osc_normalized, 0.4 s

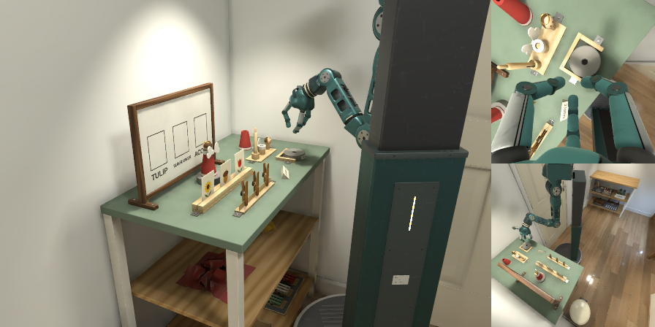R 385 228 147, 27 18 -95, -44 -85 -29, 30, tips 0 -24 152, 20 12 152, -20 12 152. Base. Camera -1028 458 548, 93 -2 -36, -3 -100 -1

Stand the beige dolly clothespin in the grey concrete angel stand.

[0.092, 0.549, 0.071, 0.028, 0.017, 0.126, 0.58, 0.000, 0.000, 0.000, 0.000, 0.000, 0.000, 0.000, 0.000, 0.000, 0.000, 0.000, 0.000]
